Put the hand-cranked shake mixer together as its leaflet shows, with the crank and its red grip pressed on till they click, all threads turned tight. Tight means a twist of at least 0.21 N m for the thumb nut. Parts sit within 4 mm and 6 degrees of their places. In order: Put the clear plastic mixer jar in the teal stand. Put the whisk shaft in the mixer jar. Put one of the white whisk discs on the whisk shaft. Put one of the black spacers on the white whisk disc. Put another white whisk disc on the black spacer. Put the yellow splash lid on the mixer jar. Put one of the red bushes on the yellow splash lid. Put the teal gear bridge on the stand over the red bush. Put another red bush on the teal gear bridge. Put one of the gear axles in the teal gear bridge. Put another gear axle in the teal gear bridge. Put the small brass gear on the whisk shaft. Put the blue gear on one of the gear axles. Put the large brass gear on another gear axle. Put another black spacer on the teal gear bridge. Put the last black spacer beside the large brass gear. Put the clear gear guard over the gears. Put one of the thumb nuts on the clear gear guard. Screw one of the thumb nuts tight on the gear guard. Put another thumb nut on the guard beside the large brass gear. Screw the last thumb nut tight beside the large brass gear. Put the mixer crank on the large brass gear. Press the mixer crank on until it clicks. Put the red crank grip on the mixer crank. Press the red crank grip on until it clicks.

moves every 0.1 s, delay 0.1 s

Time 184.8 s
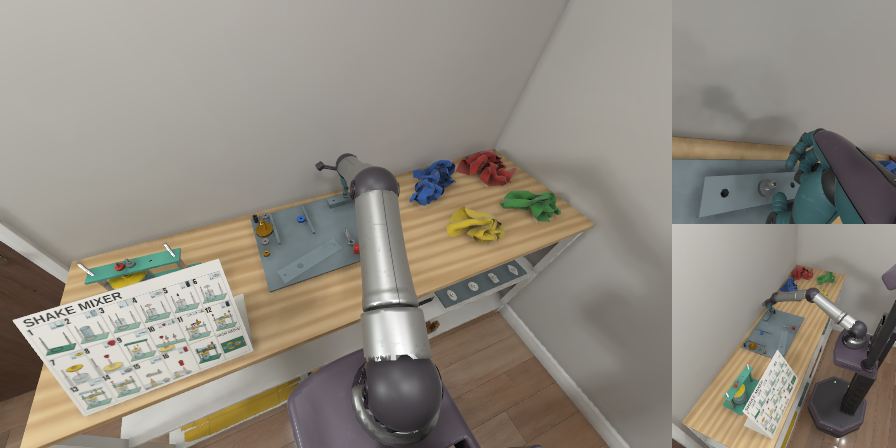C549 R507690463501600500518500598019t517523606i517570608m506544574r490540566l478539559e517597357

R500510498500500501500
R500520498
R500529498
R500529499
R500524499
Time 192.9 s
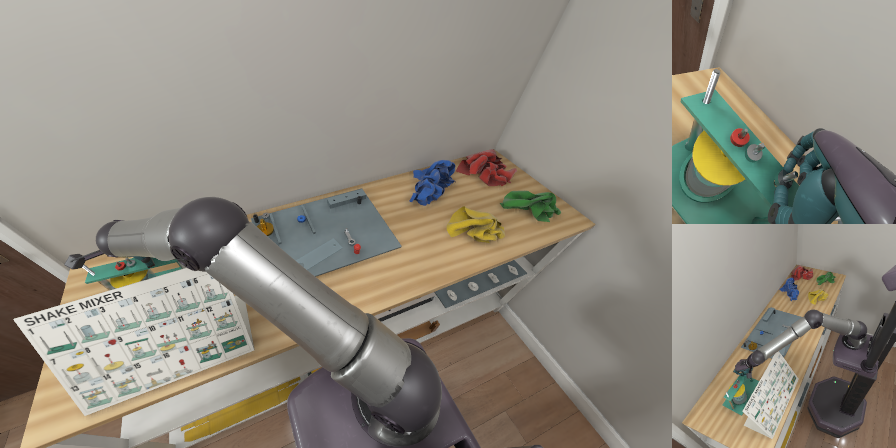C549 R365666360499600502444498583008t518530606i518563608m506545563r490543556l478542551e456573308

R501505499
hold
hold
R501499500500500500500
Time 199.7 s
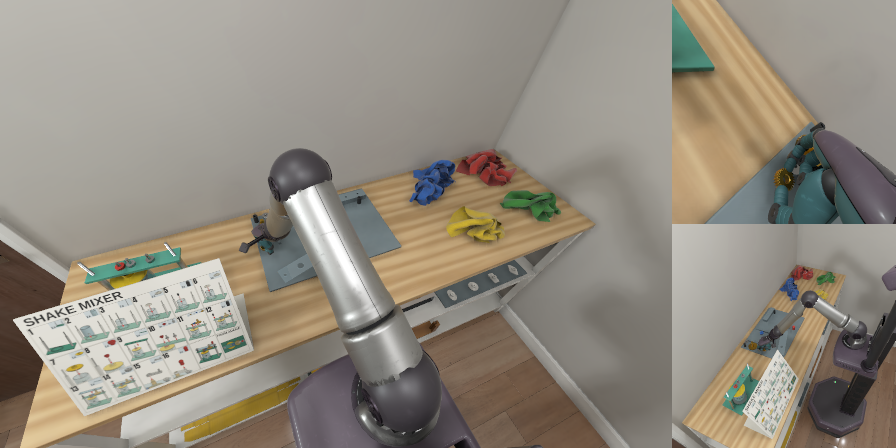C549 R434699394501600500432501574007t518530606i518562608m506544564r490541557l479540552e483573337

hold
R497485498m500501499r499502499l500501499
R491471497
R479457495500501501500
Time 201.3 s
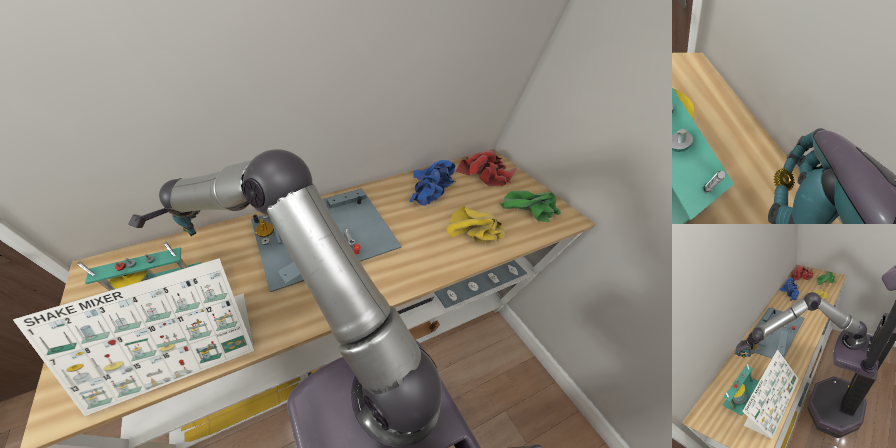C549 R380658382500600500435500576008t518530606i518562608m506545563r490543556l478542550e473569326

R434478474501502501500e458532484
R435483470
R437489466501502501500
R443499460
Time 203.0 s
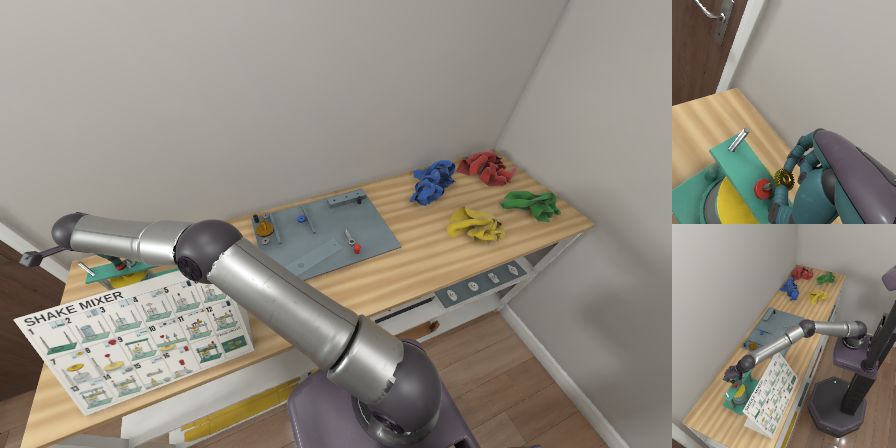C549 R346660356499600500437499578008t518530606i518562608m506545563r490543556l478542550e450588311

R502508496
R502510499
R502512499
R502512499
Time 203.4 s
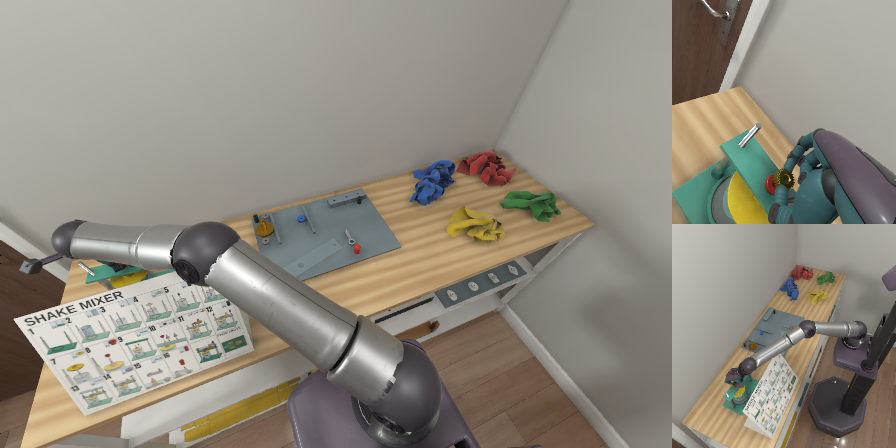C549 R346663354499600500437499578008t518530606i518562608m506545563r490543556l478542550e449589311

R502509499
hold
hold
hold
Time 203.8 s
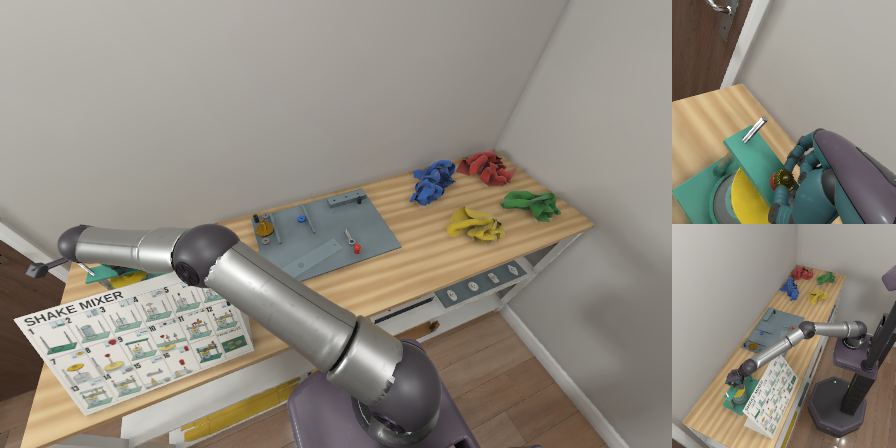C549 R346666354499600500437499578008t518530606i518562608m506545563r490543556l478542550e449589311

hold
hold
R501498500t501502499i501496499
Rt500500501i500499500
R501497499t500498500i500502500
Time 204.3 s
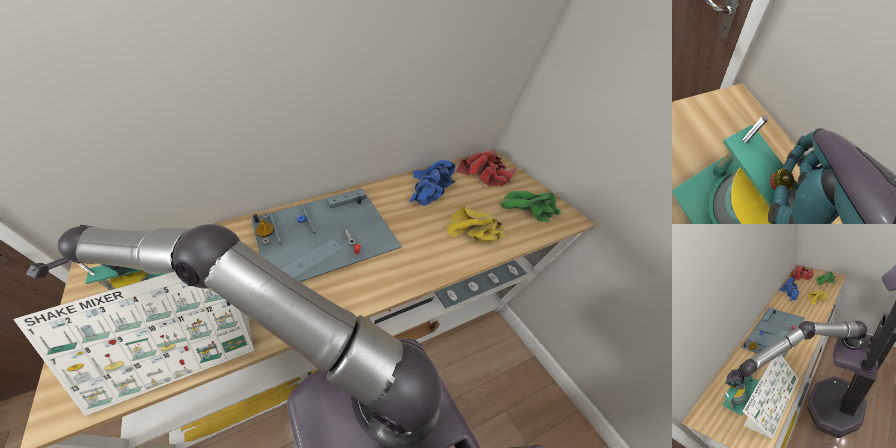C549 R346666354499600500437499578009t518530607i518562608m506545563r490543556l478542550e449590311

R502494499t500499500i500501500
R502482499500501500500t500498500i500502500
R505468501t499495501i499504499
R515455508500503500500t498489500i498511499m500499505r500500503l500499503
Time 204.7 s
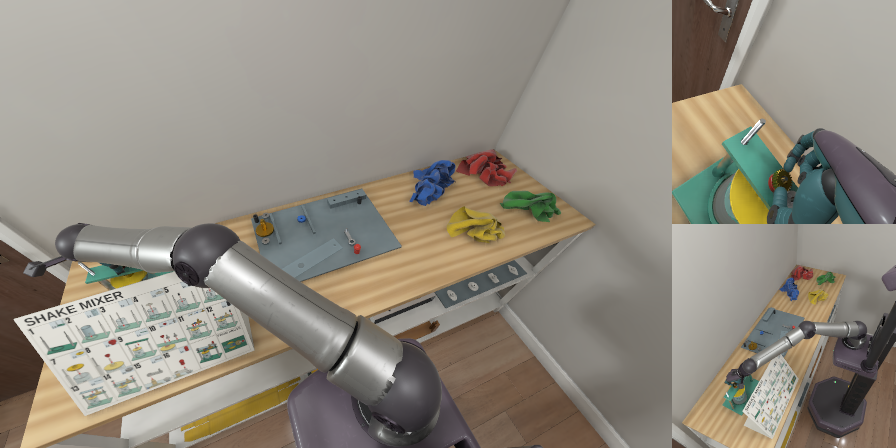C549 R346662354499600500438499578013t518527607i518565608m506545563r490543556l478542550e449588310

R528451517500504500500t499492500m500498507r500499504
R543459528500505500500t499496499i499506500m500498507r500498507l501498506
R554471535500506500500m500500506r500499504l501499503e536459517
R560485540500506499500m500500504r500501503
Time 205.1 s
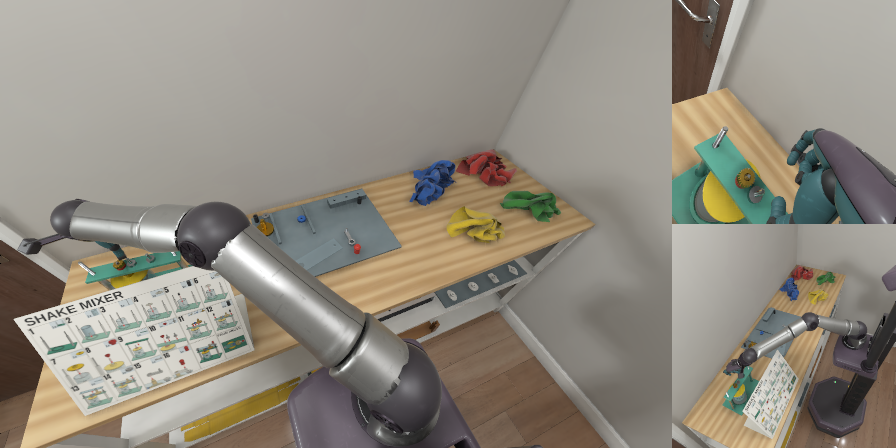C549 R357649362499600500442499581025t516519607i516575607m506543571r490541562l479540556e458575313

R563494541500506499500r500500502l500500502
R564502541500506500500m500500501r500500502
R564507542500506500500m500500501
R564511542500506500500r500500502l500500502
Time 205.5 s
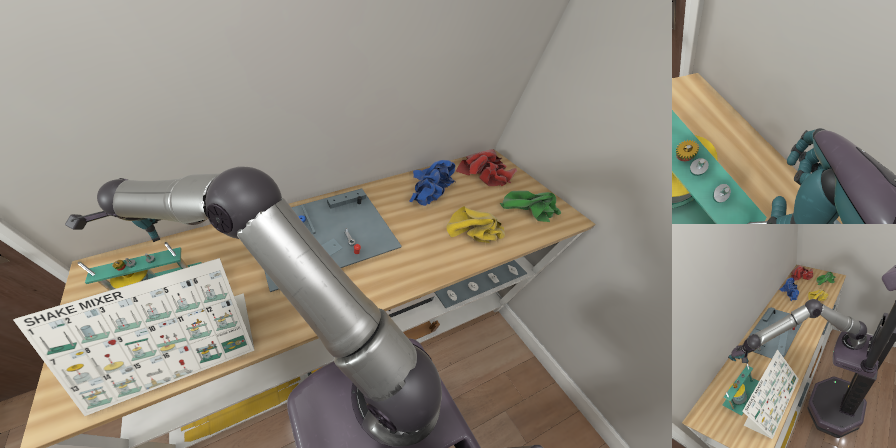C549 R376649375499600500447499585025t516519607i516575607m506543574r490541564l478539558e469565318

R564514542500506500500r500499501
R563517541500507500500r500499501e528492517
R563519541500507500500e526495518
R562521541500506500500l501500500
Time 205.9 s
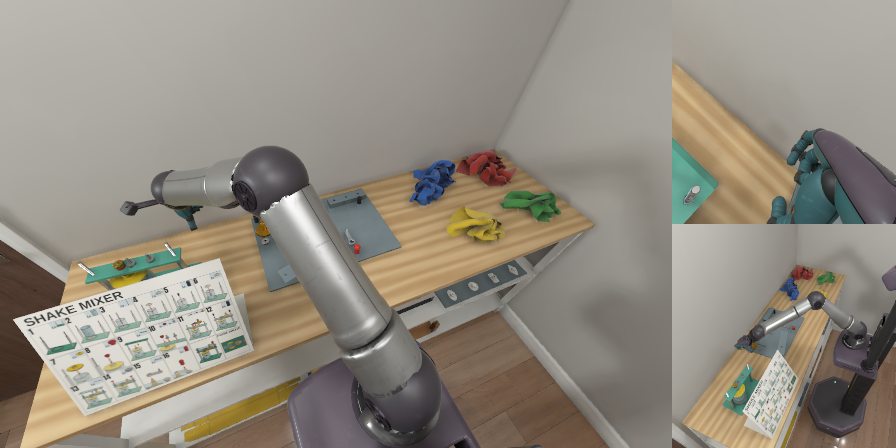C549 R395654389499600501453499588025t516519607i516575607m506543574r490540566l478539559e478562323

R562522540500506500500
R561524540499506500500
R561526539500506500500
R560528540500506499500
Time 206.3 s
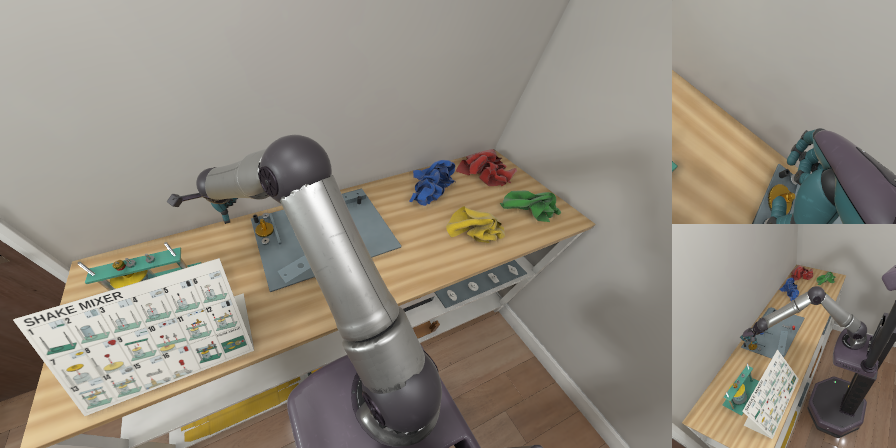C549 R413661402499600500459500591025t516519607i516575607m506543574r490540566l479539559e485562329

R560529539500506499500
R559530539500507500500
R559531538500507500500
R558533538500506500500
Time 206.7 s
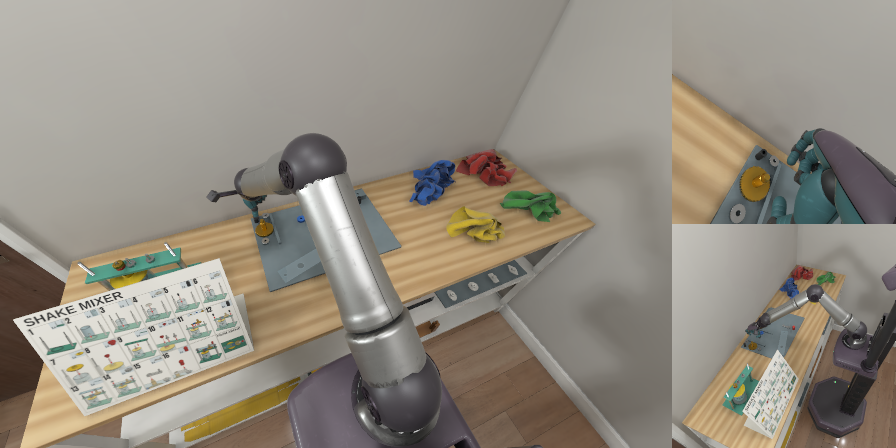C549 R432671414500600500466500594025t516519607i516575607m506543574r490540566l479539559e490566335

R557535537500506500500e521524527
R556538537500506500500e520528528
R554541535501506500500e520532528
R551545533501506500500e515536526
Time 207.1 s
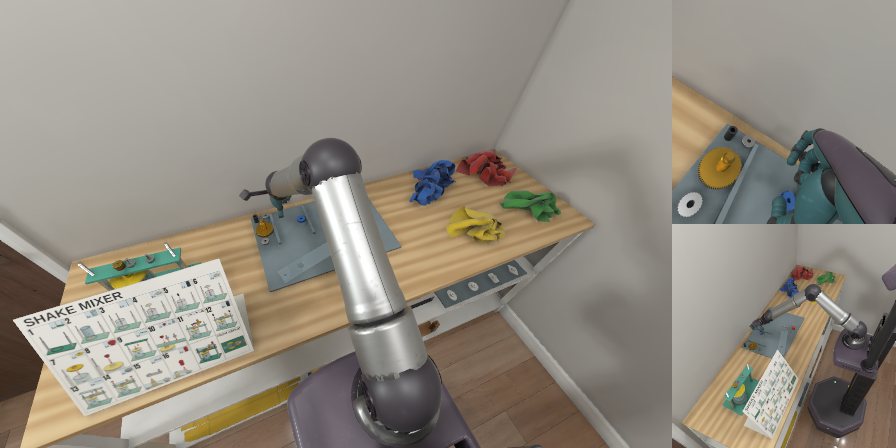C549 R449683426500600500472500596025t516519607i516575607m506543574r490540566l479539559e496574344

R546548529501506500500
R535545522500506500500
R524539515
R513526508
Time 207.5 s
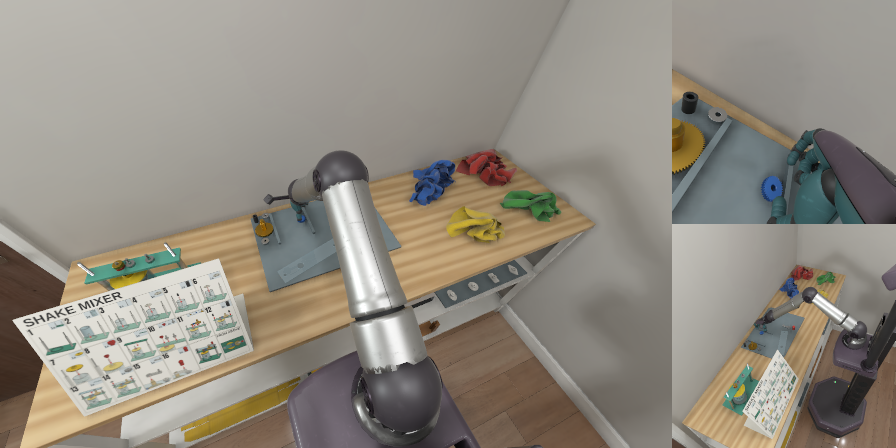C549 R461697434500600499478501597025t516519607i516575607m506543574r490540566l479539559e499585350

R507514503
R503505501501501500500
hold
hold
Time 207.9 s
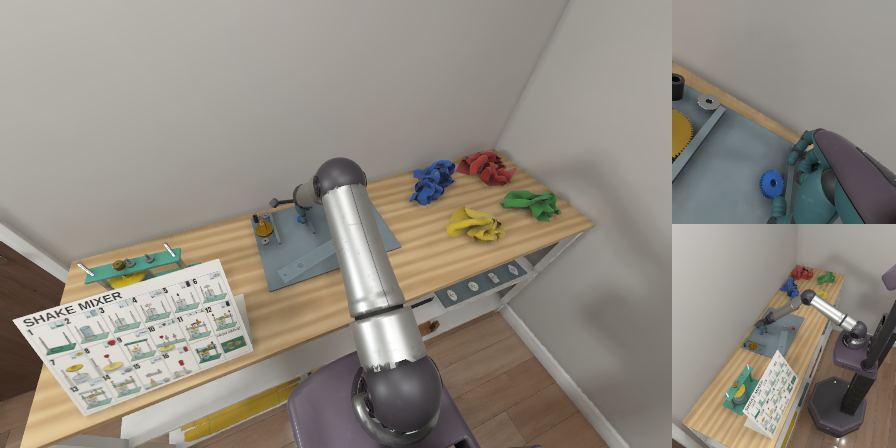C549 R462701435500600500479500598025t516519607i516575607m506543574r490540566l479539559e498588351

hold
R499505499
R498510498
R498515498
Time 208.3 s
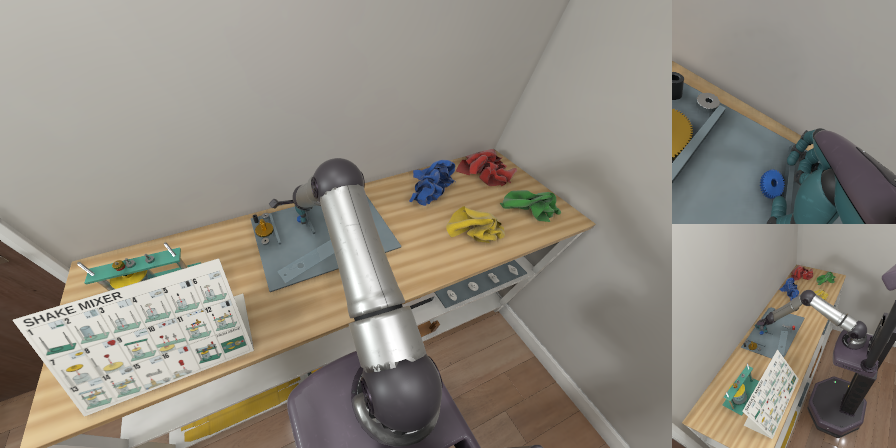C549 R462703435500600500479500598025t516519607i516575607m506543574r490540566l479539559e497589351

R500516499
R501514499
R501511500t501504500i501495500
R500507499
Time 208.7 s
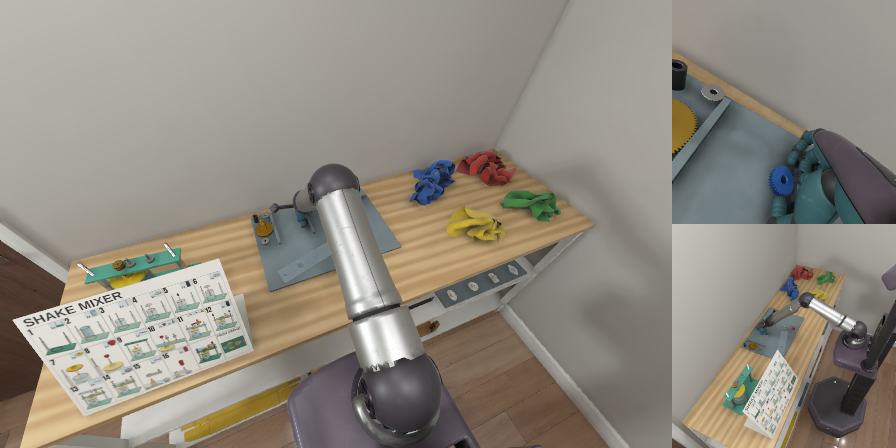C549 R462707435500600500479500598023t516520607i516574607m506543574r490540566l479539559e495592352

Ri501495500
R501502499i500495501
Rt500501500
Rt500503500i500495500
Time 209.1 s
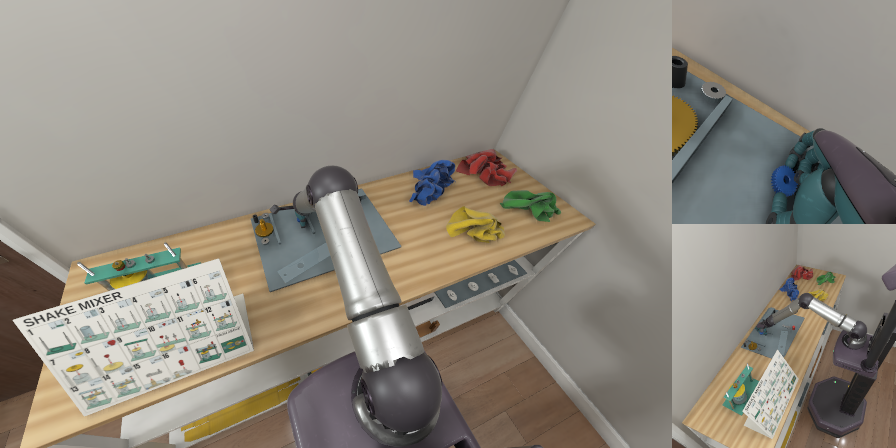C549 R461708435500600500479500598017t517523607i517568608m506543574r490540566l479539559e495593352

Rt501504500i501495500
Rt501504500i501495500
Rt500501499i500499499
Rt500503498i500497498m500500498r500500498l500500498
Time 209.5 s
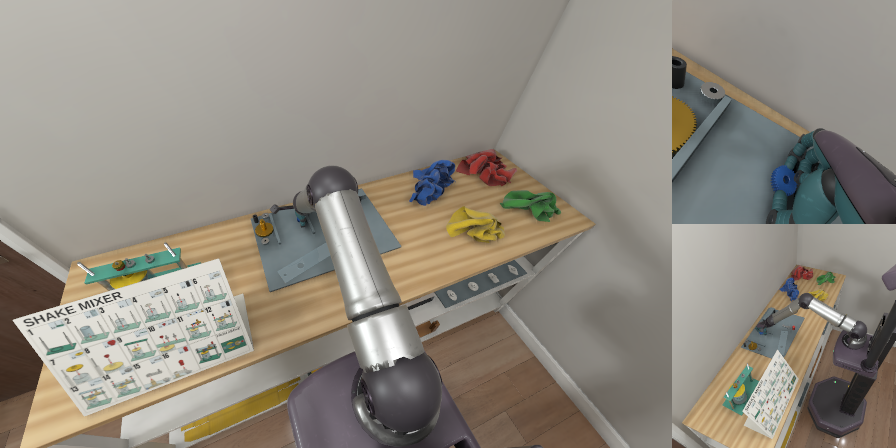C549 R461708436500600500479500598014t517525607i518566608m506543574r490540566l479539559e495593352

R501500498t500505498i501494498m500500497r500500497
R501493498m500500497r500500497l501500497
R501485498t500505499i501493498m500500497r500500497
R501476499m500500497r500500497l501500498
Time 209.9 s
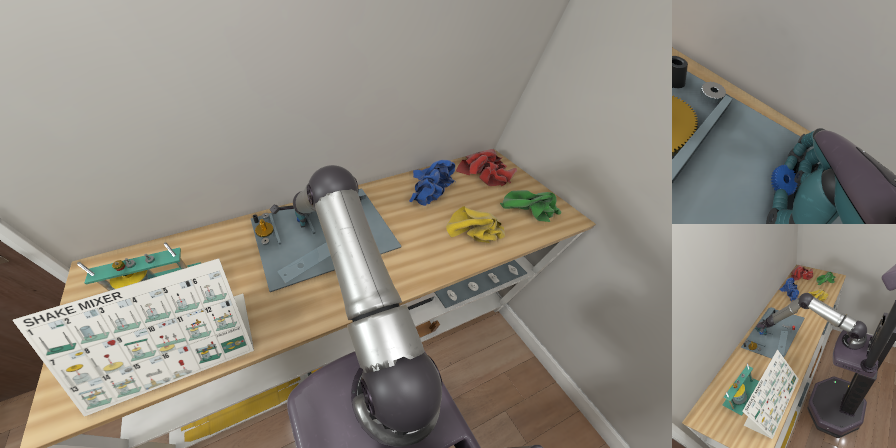C549 R462707435500600500479500598013t517526606i518566608m506543570r490540562l479539556e495592351

R501471499m500500497r500500497l500500498
R501476499
Rm500500497r500501497l500500498
R501494499
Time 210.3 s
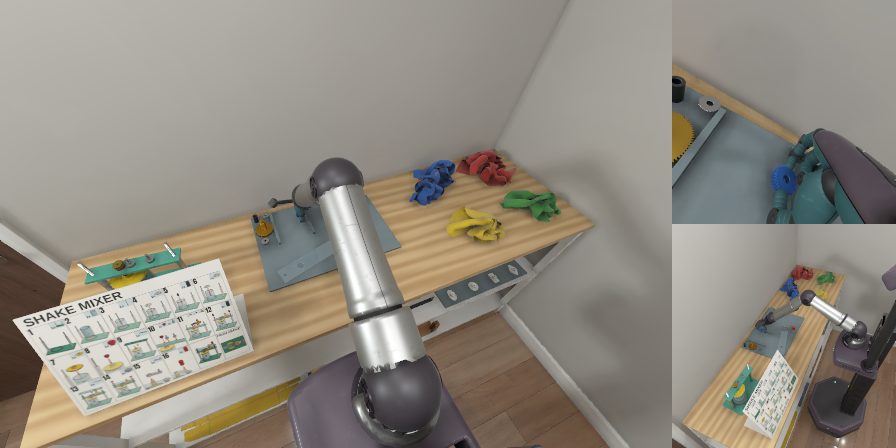C549 R462700435500600500479500598013t517526607i517566608m506543567r490540559l479540554e497587350

Rm500500497r500501498l500501498
hold
Rt500505498m500501498r500501498
R499498498
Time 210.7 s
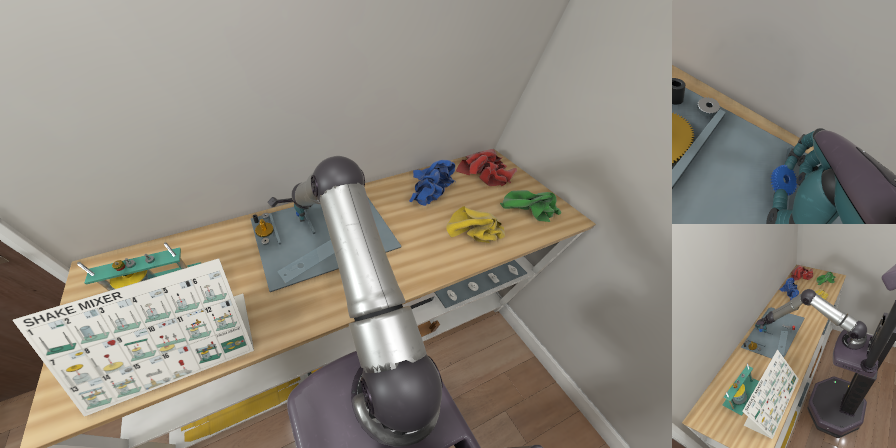C549 R462699435500600500479500598013t517526607i517566608m506544564r490541557l478541552e498586350

R489494492500499501500m500501499r499501499l500501499
R477490485500498501500
R461483477500497500500
R450479472500496500500
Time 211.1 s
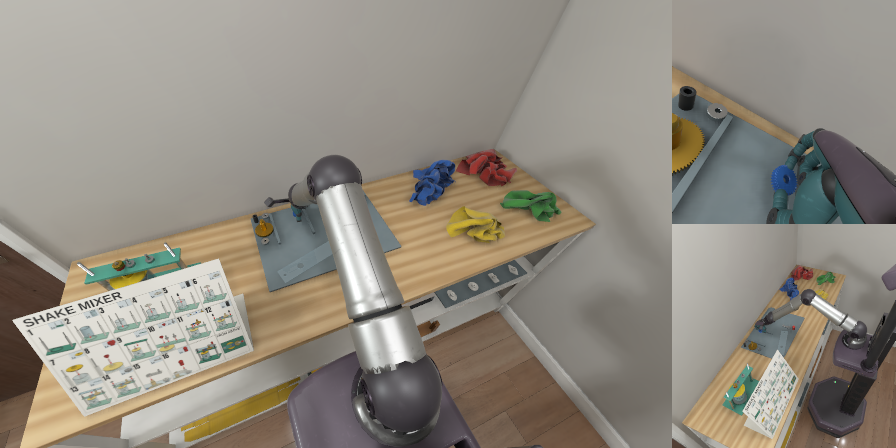C549 R456697432500600500477500597014t517527607i517566608m506545563r490542556l478542551e494584348

R443475469500496500500e472484481
R440474468500495500500
R439473467500495500500
R438473467500495500500
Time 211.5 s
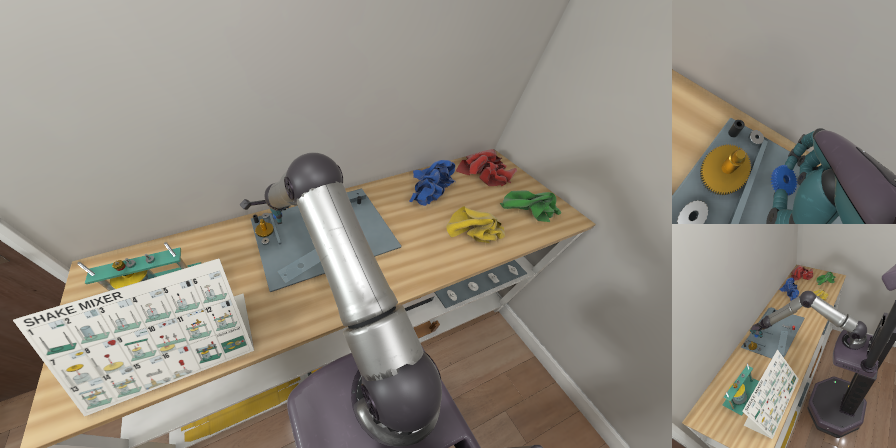C549 R437689422500600500473500596014t517527607i517566608m506545563r490542556l478542551e485578341

R438473467500496500500
R438473467500496500500
R439474466500496500500
R439473466500495500500
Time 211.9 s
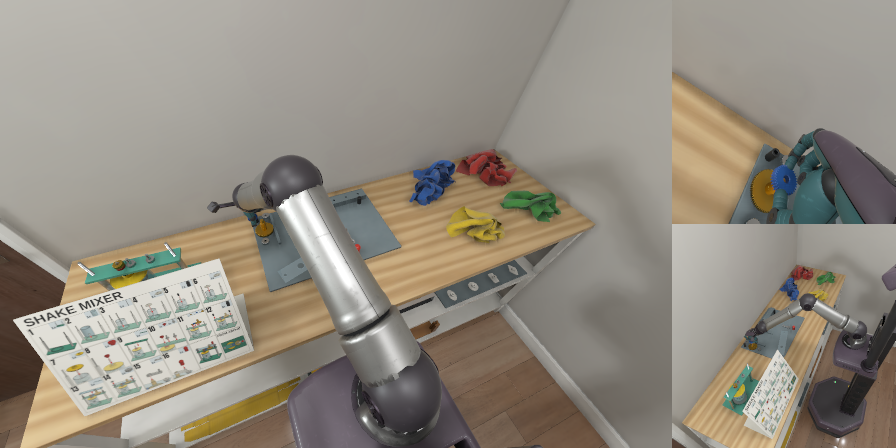C549 R418681412500600500468500595014t517527607i517566608m506545563r490542556l478542551e477575334

R439473466500495500500e480499483
R440474465500495500500e481502485
R440474464500496500500
R440474464500496500500
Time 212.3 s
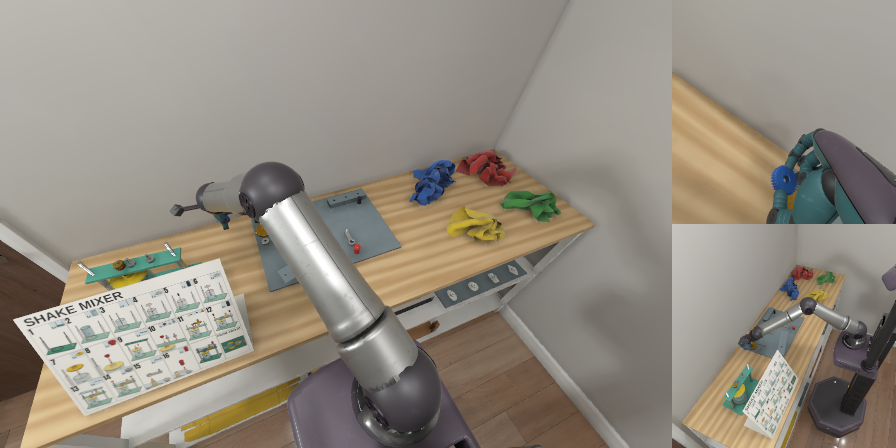C549 R398673401500600500463500593014t517527607i517566608m506545563r490542556l478542551e471575329

R440474463500496500500
R441475462500495501500
R442475460500495501500
R443476459500495500500
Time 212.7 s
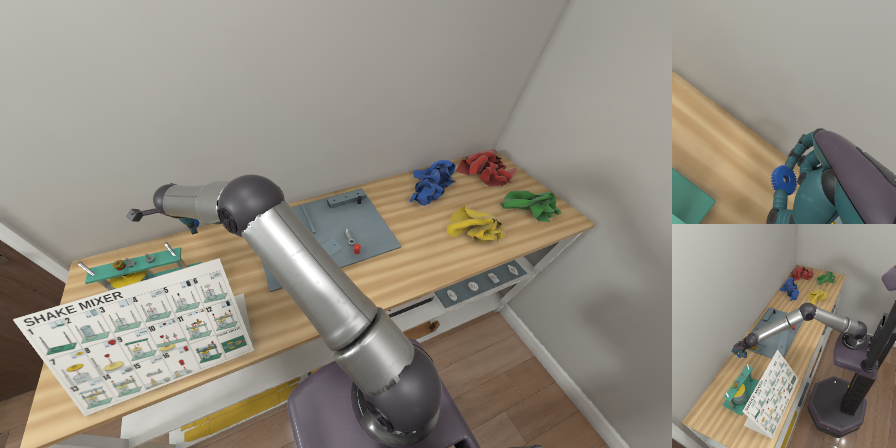C549 R379665390500600500459500591014t517527607i517566608m506545563r490542556l478542551e463578323

R444477457500495500500
R446479454500496500500
R450482450500496500500
R457485447500496501500
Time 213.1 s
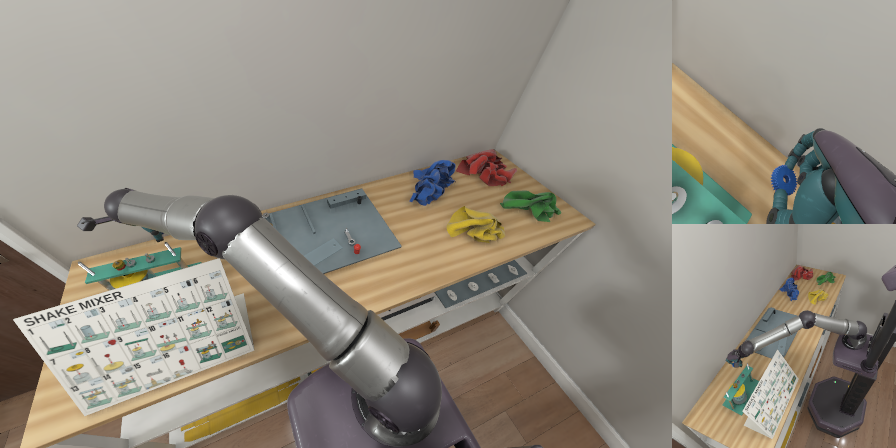C549 R362659376500600500455500589014t517527607i517566608m506545563r490542556l478542551e455583316

R470492450500496501500
R484497457e491497485
R494500471500498500500e497496491
R499500484
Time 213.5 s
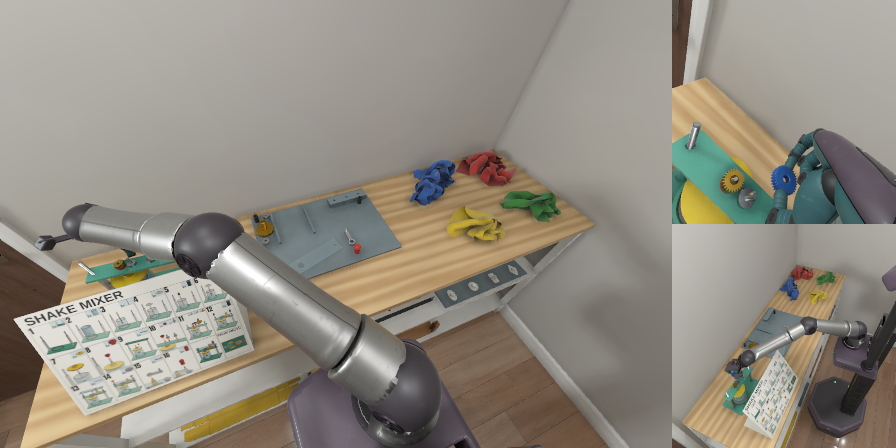C549 R354657362500600500452500588014t517527607i517566608m506545563r490542556l478542551e452583311

hold
hold
hold
hold
R501500494
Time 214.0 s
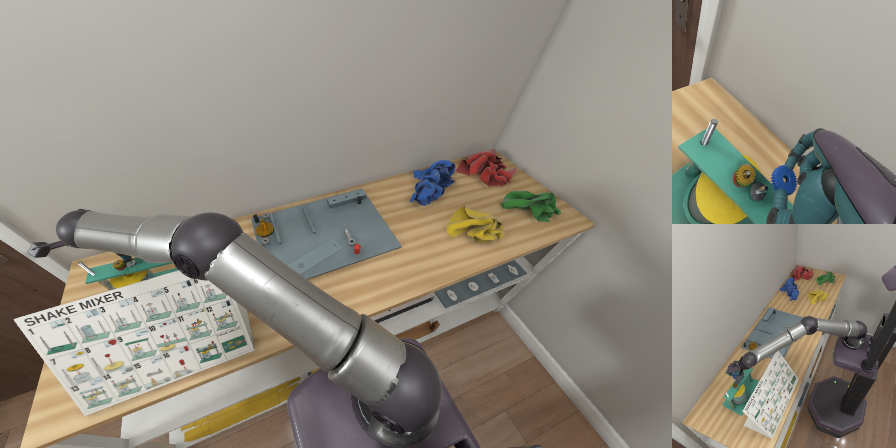C549 R354658361500600500451500587014t517527607i517566608m506545563r490542556l478542551e452582310

R499501489
R498502486
R498503487
R500505491
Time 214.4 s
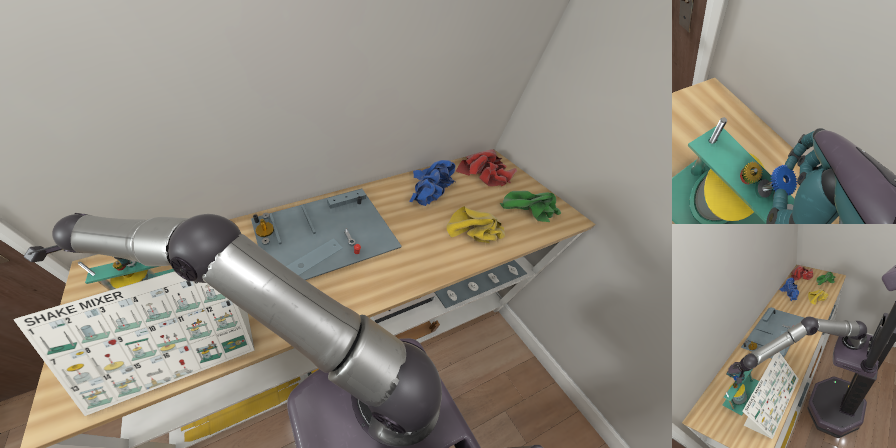C549 R353658357500600500451500587014t517527607i517566608m506545563r490542556l478542551e451582309

R501506494
R502508497
R501510499
R501511499
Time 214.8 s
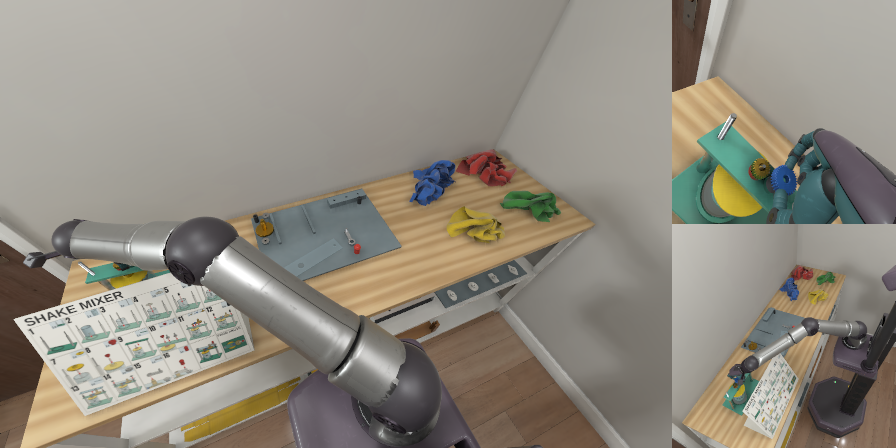C549 R353661356500600500451500587014t517527607i517566608m506545563r490542556l478542551e450583308

R501511500501500500500
R502511499
R502510499
R502507499
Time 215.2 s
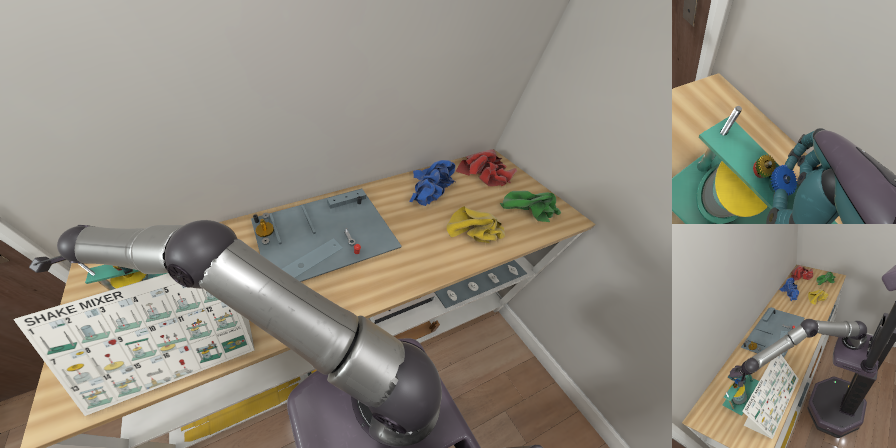C549 R353665356500600501451500587014t517527607i517566608m506545563r490542556l478542551e449584308

hold
hold
hold
Rt500504498i501494498r500501500
R502498500t500501499i500498499
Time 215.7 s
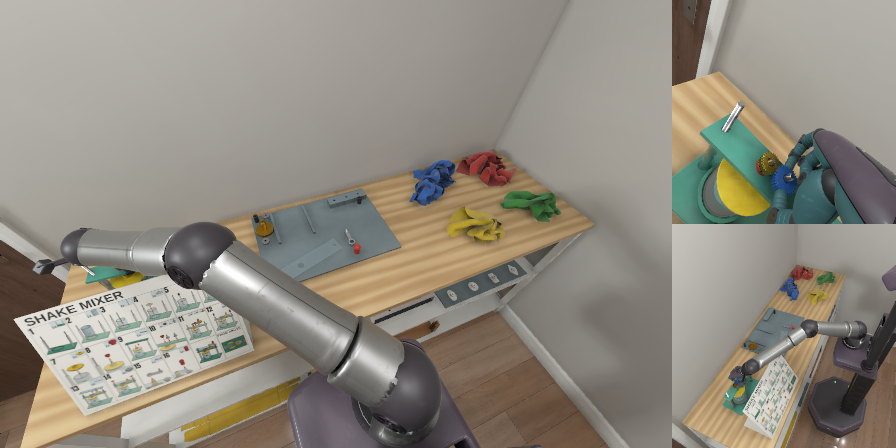C549 R353666356500600501451499587014t517527607i517566608m506545563r490542556l478542551e449585308

R502497500t500499500i500501500r500499500
R502495500t500496501i500503500r500499500
R501490499t499494502i499505500
R501485499t499493500i499507500m500499505r500500503l500499501
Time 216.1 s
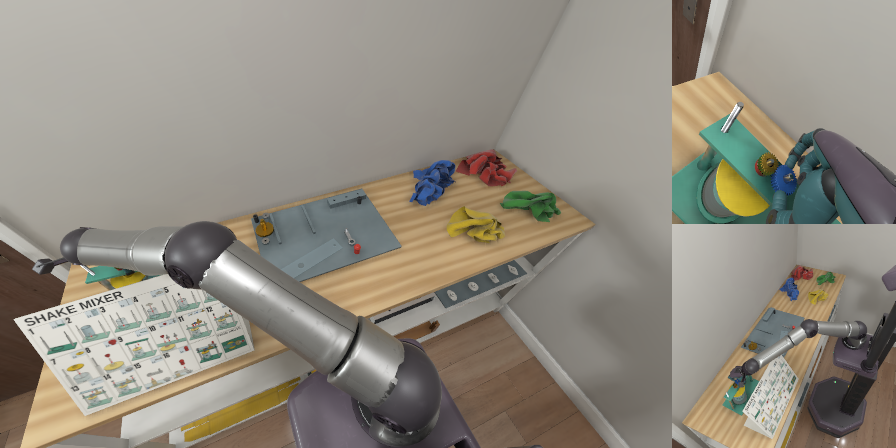C549 R353665356500600501451499587019t517523607i517570608m506545563r490542556l478542551e450584308

R501481499t499496499i499505500m500498507r500499504l501498505
R502479499t500499499m500499507r500499507l500499504
R502484499m500500506
Rr500500504l500500502
